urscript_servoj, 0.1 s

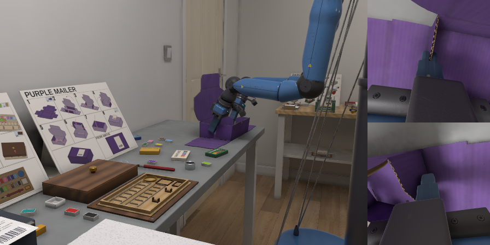R joints 2 4 86 26 -78 2, 503 -137 34, 22 43 -88, -8 -89 -45, 0. L joints -15 -1 95 -4 -69 10, 514 118 48, 43 -4 -90, -10 -100 0, 2. Torso joints 762. Base. Camera 20 1516 361, 41 -89 -19, -91 -41 0
servoj([0.0428, 0.0626, 1.5076, 0.4602, -1.3692, 0.0412]) # right
rq_move(255) # right
servoj([-0.2544, -0.0136, 1.6555, -0.0734, -1.1989, 0.1694]) # left
rq_move(250) # left
set_torso([0.762])
set_base([0.000, 0.000, 0.0000])

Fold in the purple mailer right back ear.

servoj([-0.1015, 0.0443, 1.5487, 0.3049, -1.2909, 0.1958]) # right
rq_move(254) # right
servoj([-0.2515, -0.0022, 1.6089, -0.0699, -1.1822, 0.1680]) # left
rq_move(255) # left
set_torso([0.761])
set_base([0.000, 0.000, -0.0004])
